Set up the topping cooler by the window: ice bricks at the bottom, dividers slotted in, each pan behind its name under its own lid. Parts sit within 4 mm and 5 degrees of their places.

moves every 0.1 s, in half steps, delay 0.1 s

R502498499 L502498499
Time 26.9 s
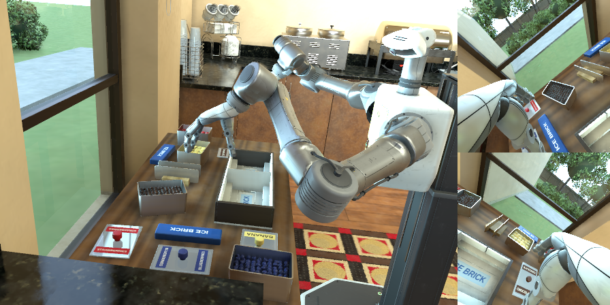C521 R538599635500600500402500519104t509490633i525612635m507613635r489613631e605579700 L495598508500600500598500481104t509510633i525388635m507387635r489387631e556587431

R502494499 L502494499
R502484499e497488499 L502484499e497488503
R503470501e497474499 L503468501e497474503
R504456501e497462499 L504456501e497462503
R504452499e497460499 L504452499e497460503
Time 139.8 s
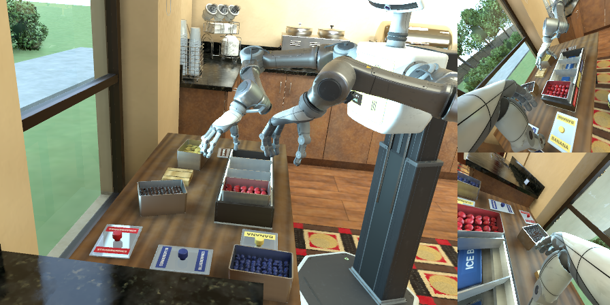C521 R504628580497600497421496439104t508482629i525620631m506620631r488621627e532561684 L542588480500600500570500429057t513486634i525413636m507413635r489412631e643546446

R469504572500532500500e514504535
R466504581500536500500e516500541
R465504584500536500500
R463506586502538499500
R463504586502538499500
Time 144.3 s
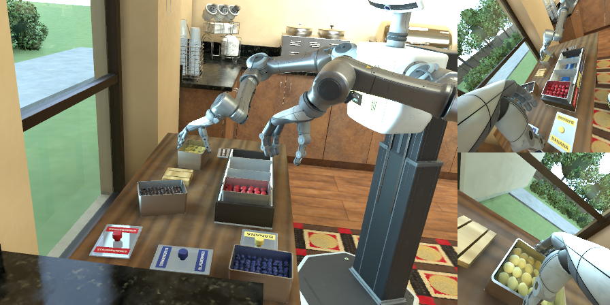C521 R475647633496600501403496524104t508488632i525614634m506609635r489610631e542570702 L542588480500600500570500429057t513486634i525413636m507413635r489412631e643546446

Rt501546503i499475505m500488501r500493501
Rt502551501i499472504m500486500r500492501
Rt502551500i498471504m500484500
Rt501551500r500492501
Rt501550500
Rt501550500
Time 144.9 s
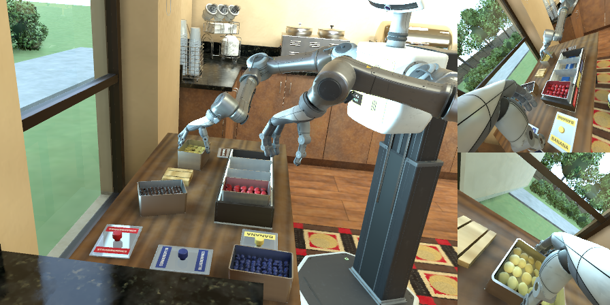C521 R475647632496600501403496525101t509493634i525610635m506609636r489610631e542570702 L542588480500600500570500429057t513486634i525413636m507413635r489412631e643546446

Rt501550500
R503498501t501550500
R502482499500498500500t501550500i499472504
R505464496500496500500t501550500
R516440480500486500500t501550500r500491501e496464508
R530422465500476500500t500550500e493456504
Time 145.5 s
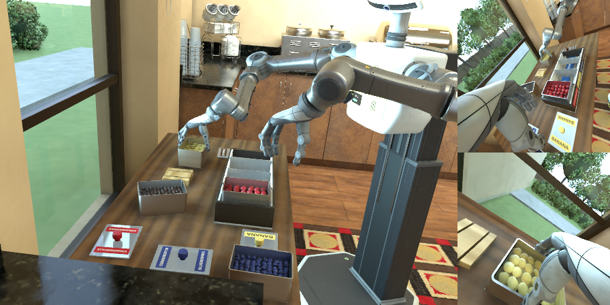C521 R476643631497600501402497522101t509493634i526610635m506609636r489610631e542569702 L542588480500600500570500429057t513486634i525413636m507413635r489412631e643546446

R537418452500470500500t500550500e496458506
R541424446500466500500t500550500m500484500e494460500
R543432446500464500500t500550500e492460496
R541440446500464500500t500550500e494468496
R541452446500464500500t500550500e493474492
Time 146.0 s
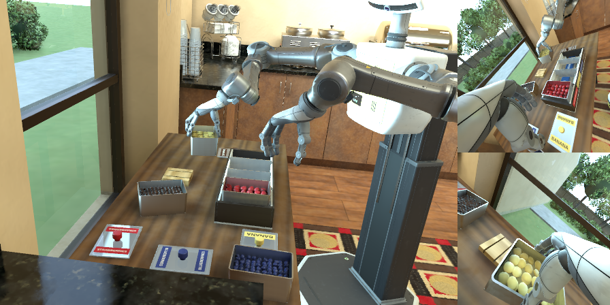C521 R486624618496600500400496491101t509493634i526610635m507609636r489610631e541557704 L542588480500600500570500429057t513486634i525413636m507413635r489412631e643546446

R543464446498462501500t500550500e492478490
R543476446500464500500t500550500
R541482446500464500500t500550500
R543488446499464498500t500550500
R543490446499464498500t500550500
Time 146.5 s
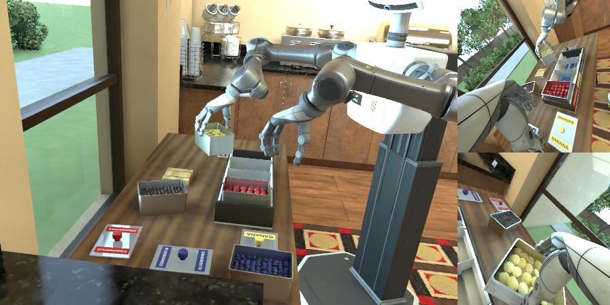C521 R497617602496600499410496457101t509493634i526610635m507609636r489610631e539553701 L542588480500600500570500429057t513486634i525413636m507413635r489412631e643546446

R543488446498464501500t500549500
R543488446498464501500t500549500r500490502e488494477
R543488446500464500500t500549500i498473504e486490471
R542490448500464500500t500549500e485488469
R541488446498464501500t500549500r500491501e484490463
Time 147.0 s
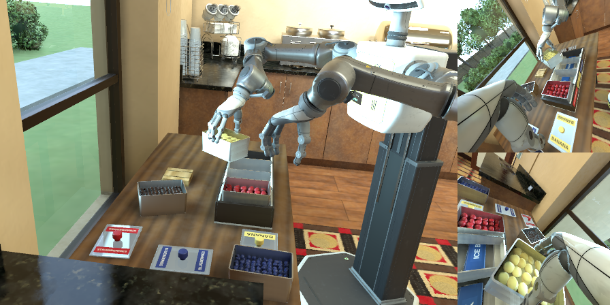C521 R508616586497600498430496429101t509493634i526611635m507609636r489610631e536552695 L542588480500600500570500429057t513486634i525413636m507413635r489412631e644545446

R543490446500464500500t499549500e483490461
R541486446500464500500t499549500e485482461 Le494504500
R542488450499464498500t499549500e484482459
R539486453498468501500t499549500e487480460
R535494459498472501500t499549500
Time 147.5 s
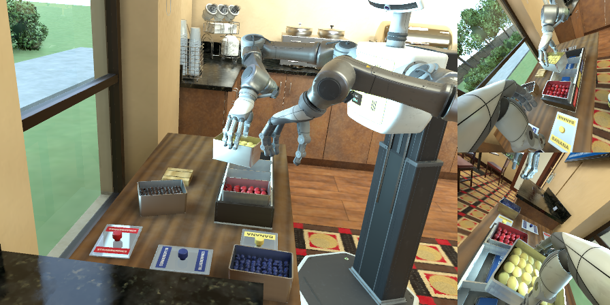C521 R519614571498600497458497409101t509493634i525611635m507609636r489610631e531548685 L542588480500600500570500429057t513486634i525413636m507413635r489412631e643545446

R522492472498480501500t499549500
R515494482500488500500t499549500m499483500
R519500481500486500500t499549500
R523502475498482501500t499549500
R523504473498482501500t499549500
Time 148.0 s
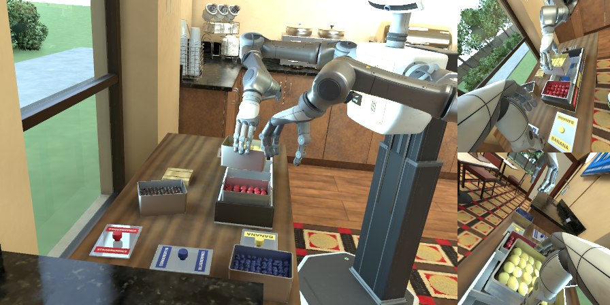C521 R525615563499600496476496403101t509493634i525611635m506609636r489610631e529546677 L542588480500600500570500429057t513486634i525413636m507413635r489412631e643546446

R518506479500484500500t499549500
R513504489t499549500
R506498498t498549500
Rt498549500i499473504
Rt498549500
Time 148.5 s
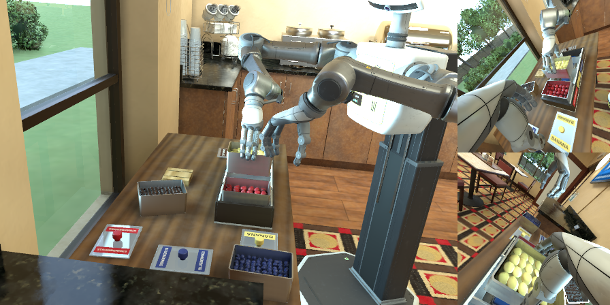C521 R528617558499600496484496401101t509493634i525611635m506609636r489610631e528546672 L542588480500600500570500429057t513486634i525413636m507413635r489412631e643546446

Rt498549500
Rt498549500
R503498503500498500500t498549500m500483500
R505510503t498548500r501490502
R506524504t498548500
R504532507496500499500t498548500
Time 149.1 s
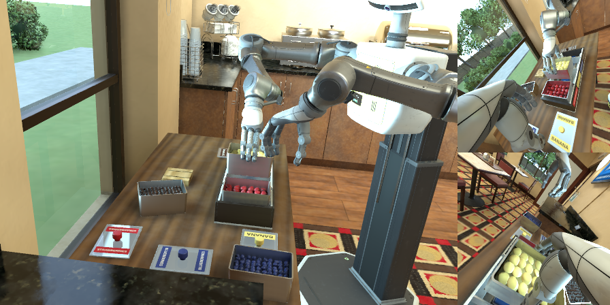C521 R529618558499600496485496401101t509493634i526611635m507609636r489610631e528547672 L542588480500600500570500429057t513486634i525413636m507413635r489412631e643546446

R504532507492500501500t498548500r500491501
R504530507490500501500t498548500
R503528508490500501500t498548500
R503528508488500502500t498548500
R503528509488500502500t498548500
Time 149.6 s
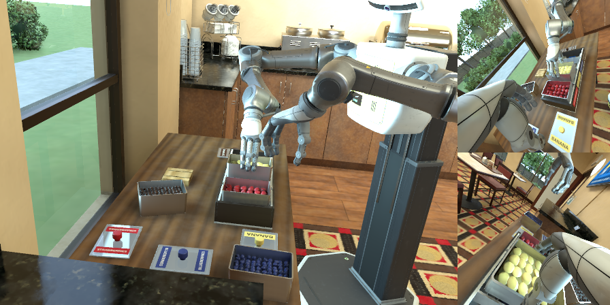C521 R529628559499599490485490402101t509493634i526611635m507609636r489610631e530560676 L542588480500600500570500429057t513486634i525413636m507413635r489412631e643546446

R503524508t498548500
R501516504496500501500t498548500
R503512501t498548500
R503514501t498536502i499480503m500487500r500493501
Rt499512502i500493502m500496500r500498501
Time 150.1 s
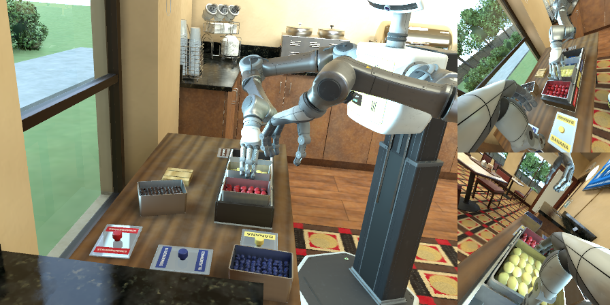C521 R529635560499599484486484402101t509493634i526610635m507608636r489610631e532570679 L542588480500600500570500429057t513486634i525413636m507413635r489412631e643546446

R503496503498500501500t500501500i500501500m500501500r500501500
R501492504498500501500t500500501i500501500
R502488506496500501500t500500501i500501500m500501500r500501500
R504492505494500500500t500498500m500501500r500502500
R503494501494500500500t500496499i500504498m500504499r500504499
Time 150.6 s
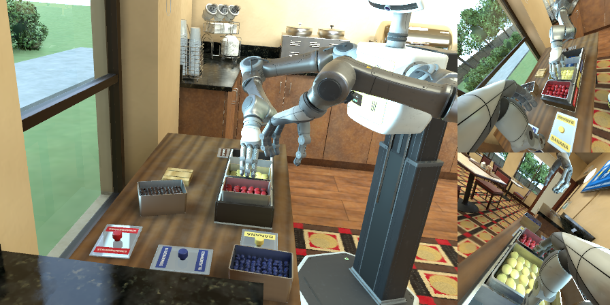C521 R529635560498598481486481403104t509491633i526611635m507610636r489611631e533571680 L542588480500600500570500429057t513486634i525413636m507413635r489412631e643546446

R499496496t500496498i499504498m500505498r500504498
R499498492
R501498491
R502496493
R501494497
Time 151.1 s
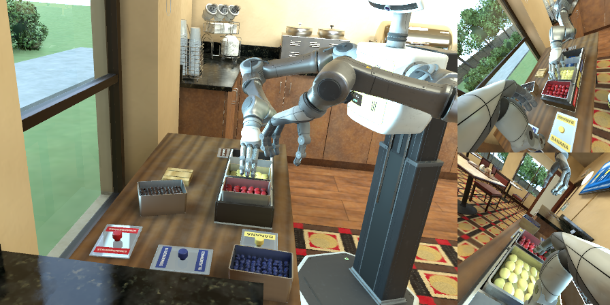C521 R529634558498598479486479403104t508486631i525611635m507615634r489616630e533573680 L542588480500600500570500429057t513486634i525413636m507413635r489412631e643546446

R501490502t500502501
hold
hold
R503498501t500502501
hold
R503496501t500503501
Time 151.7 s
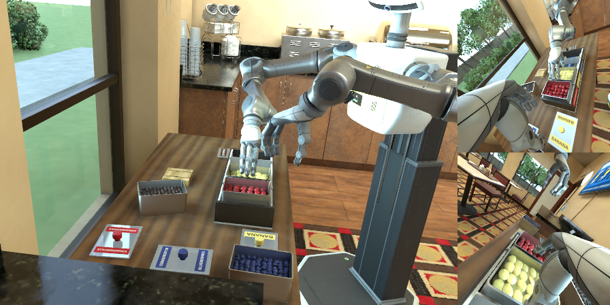C521 R529633558498598479486479403104t508486631i525611635m507615634r489616630e533572679 L542588480500600500570500429057t513486634i525413636m507413635r489412631e643546446

R503480501e494480496
R501462502e491464499
R501454502e492460501
R503458501t500500499e494468500
R503476503t500499499e496478499
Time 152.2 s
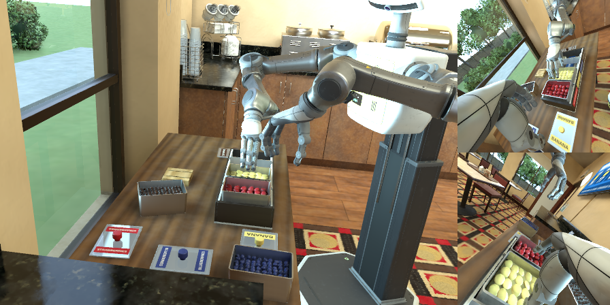C521 R529628558498598479486479403104t509489632i525611635m507615634r489616630e532566680 L542588480500600500570500429057t513486634i525413636m507413635r489412631e643546446

R501492504
hold
Rt500499500
hold
B501504498
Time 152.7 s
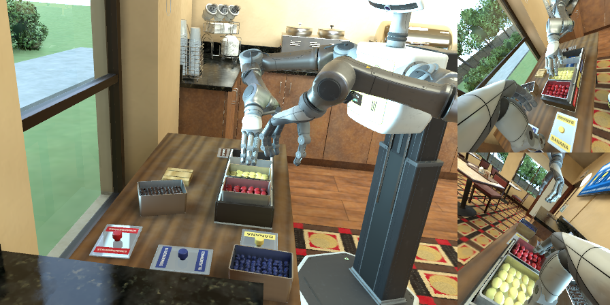C521 R529624558498598479486479403104t508487631i525611635m507615634r489616630e531563680 L542588480500600500570500429057t513486634i525413636m507413635r489412631e643546446

B503512495
B505520492
B506528488
B508535485
B510542482
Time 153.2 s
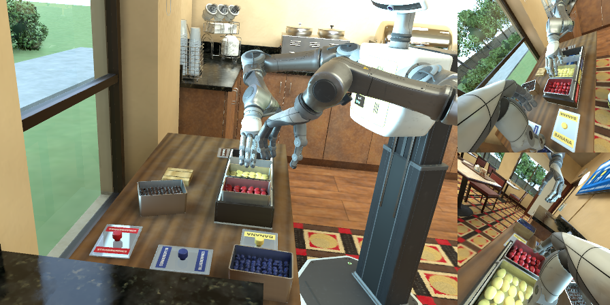C521 R528624552498598479483479404104t508487631i525611635m507615634r489616630e533564674 L538588474500600500568500427057t513486634i525413636m507413635r489412631e640546438

B512548480
B513554477
B515558475
B516562474
B516564473
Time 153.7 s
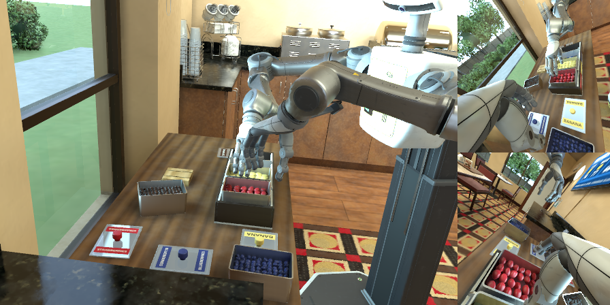C521 R523624533496598479474479406104t508487631i525611635m507615634r489616630e539564656 L527588455500600500561500421057t513486634i525413636m507413635r489412631e626546412

B516565472
B517566472
B517566473
B516564473
B515561474
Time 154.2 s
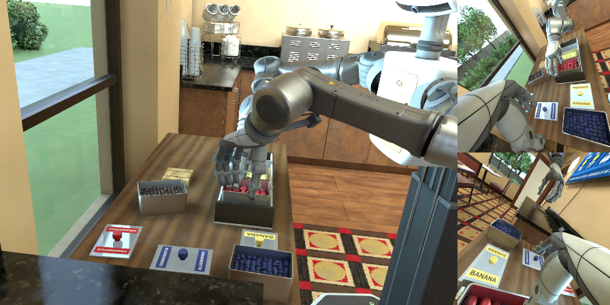C521 R517624513494598480466479409104t508487631i525611635m507615634r489616630e544563631 L513588434500600500553500415057t513486634i525413636m507413635r489412631e605546379

B514558475
B513553477
B512548480
B510542483
B508535485
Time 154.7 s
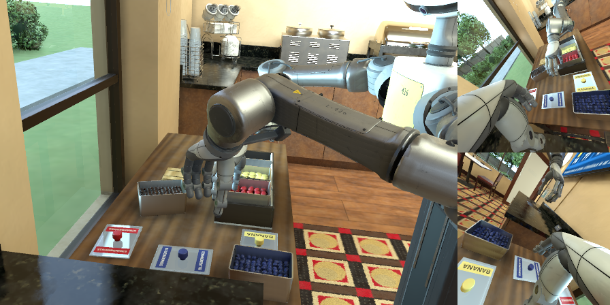C521 R508624494492598481457479412104t508487631i525611635m507615634r489616630e547563610 L497588416500600500545500411057t513486634i525413636m507413635r489412631e584546353

B507527488
B505519492
B503512495
hold
hold
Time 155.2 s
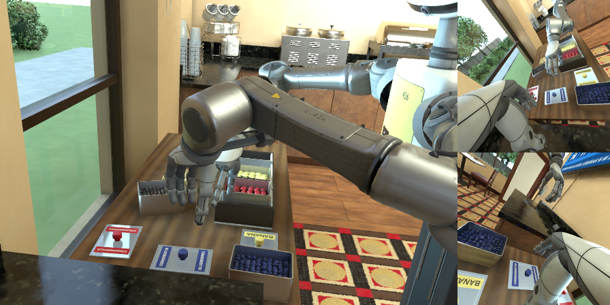C521 R504624486491598481454479414104t508487631i525611635m507615634r489616630e548563601 L490588409500600500542500409057t513486634i525413636m507413635r489412631e574546342

hold
hold
hold
hold
hold
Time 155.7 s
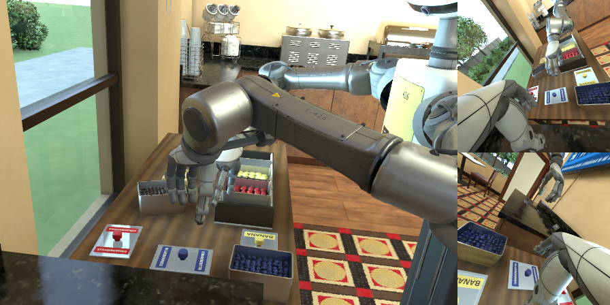C521 R504624486491598481454479414104t508487631i525611635m507615634r489616630e547563600 L490588409500600500542500409057t513486634i525413636m507413635r489412631e574546342

hold
R513496487502496499500
R525494466504492499500t500496498i500508496m500504498r500504498
R538492443508486497500t499495497i500512494m500506497r500506497
R549492427509482497500
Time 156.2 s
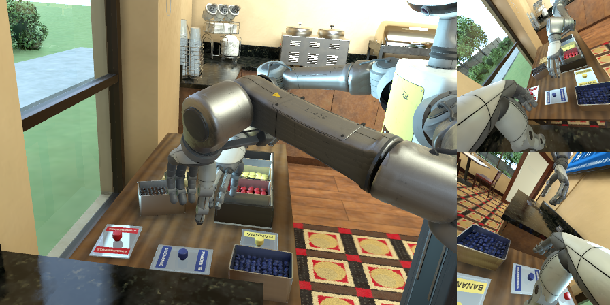C521 R506623483492598482456480412104t508486631i525612635m507616633r489617629e545563598 L490588409500600500542500409057t513486634i525413636m507413635r489412631e574546342

R556490416511480496500
R559488411512478498500
R558488415512478498500
R554490423511480496500e468456410
R540492442508486497500
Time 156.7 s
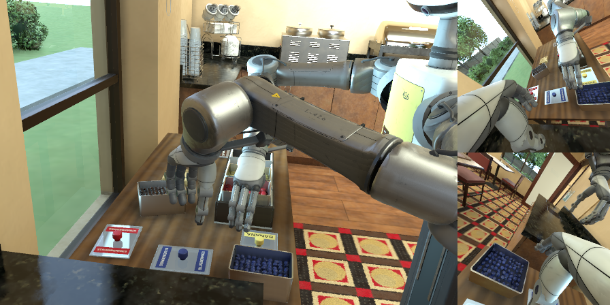C521 R522621458498600493475493403104t508482629i524619632m507621631r489622627e534555575 L490588409500600500542500409057t513486634i525413636m507413635r489412631e574546342

R526494464504492501500
R514494485502496499500
R508496497500498500500
hold
hold
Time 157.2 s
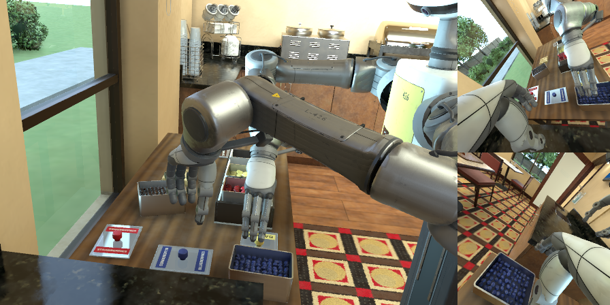C521 R527620451499600497481497402104t508482629i524619632m507621631r489622627e530550564 L490588409500600500542500409057t513486634i525413636m507413635r489412631e573546342

hold
R504512499
R510530499
R516548497
R519560494
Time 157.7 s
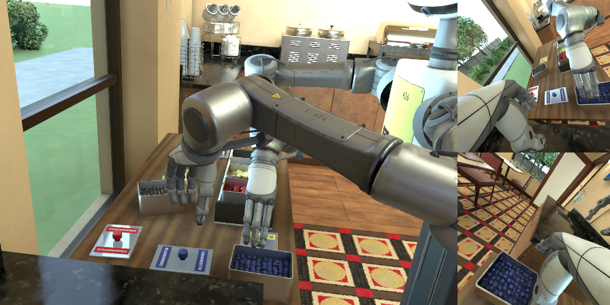C521 R528625451499600497481497402104t508482629i524619632m507621631r489622627e531554564 L490588409500600500542500409057t513486634i525413636m507413635r489412631e574546342

R519566494498498501500
R518566496
R512558498
R506548500500500500500
R504536501
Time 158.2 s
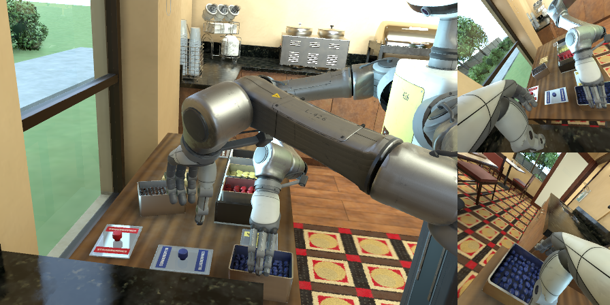C521 R532642449499600496482496402104t508482629i524619632m507621631r489622627e533571562 L490588409500600500542500409057t513486634i525413636m507413635r489412631e573546342

R503524501
R501512502
hold
hold
Rt500502501i500493502m500498501r500498501
Rt501505503i500489503m500495503r500495503
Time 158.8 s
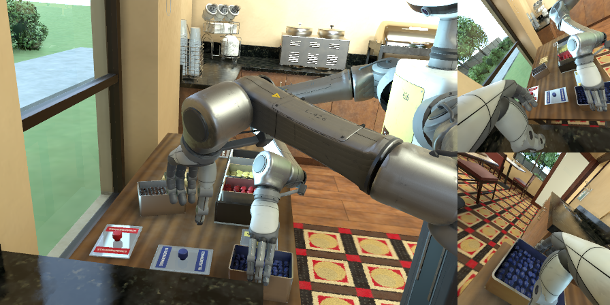C521 R532647449499600496482496402104t508482629i524619632m507621631r489622627e534576561 L490588409500600500542500409057t513486634i525413636m507413635r489412631e573546342

Ri501495502m500495503
Rt500504503m500495503r500495503
Rt500504502m500494502r500495502
Rt500503501m500494501r500495502
Rt500500499m500495500r499495501
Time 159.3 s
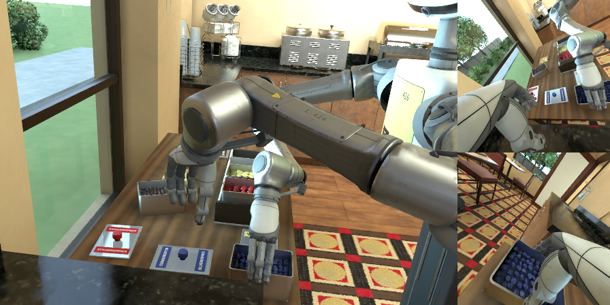C521 R532647449499600496482496402104t508486632i525612635m507614635r489615631e534576561 L490588409500600500542500409057t513486634i525413636m507413635r489412631e573546342

Rm500495500r499495500
Rm500494500r500496500
Rm500494500r500495500
Rm500499500r500496500
Rt500517504i499491503m500495501
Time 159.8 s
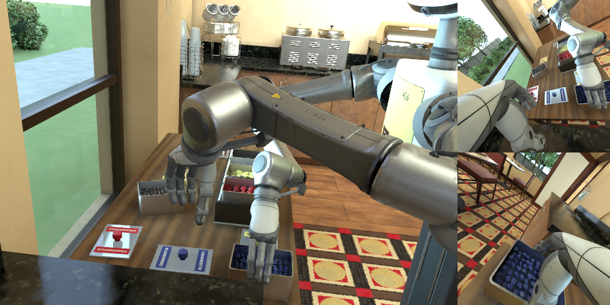C521 R532647449499600496482496402104t508486631i525612635m507606635r489607631e534576561 L490588409500600500542500409057t513486634i525413636m507413635r489412631e573546342

Rt501535504i499480504m500490501r500495501
Rt501548501i498474504m500485500r500492501
Rt501545500r500491501
Rt501546500i499475503m499483499
Rt501545500
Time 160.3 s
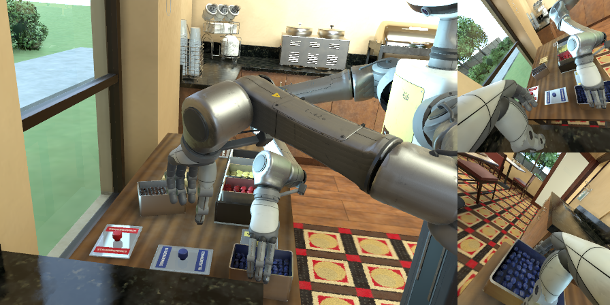C521 R532647449500600496482496402099t509492633i525608636m507606636r488607631e534576561 L490588409500600500542500409057t513486634i525413636m507413635r489412631e573546342

Rt500544500
Rt500544500m500482499
R503496503t500544500
R504482505t500544500e496482501
R503462508t500544500
